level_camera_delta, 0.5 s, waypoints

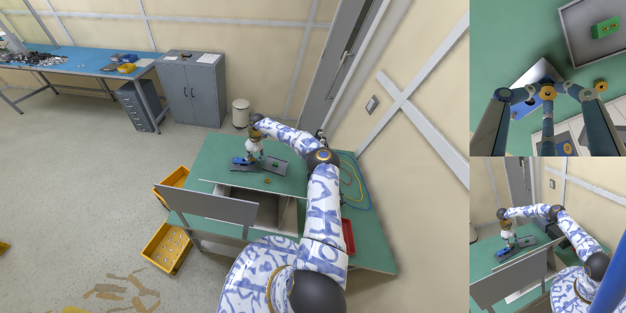R 98 695 596, 0 100 0, 26 0 -97, 24, tips 0 -20 146, 19 9 147, -15 10 146. Base. Head 11 49. Camera 767, 0 75 66, 100 0 0

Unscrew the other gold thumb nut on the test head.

R501500501500591500508t500495500i504503500m495503500 B500500500
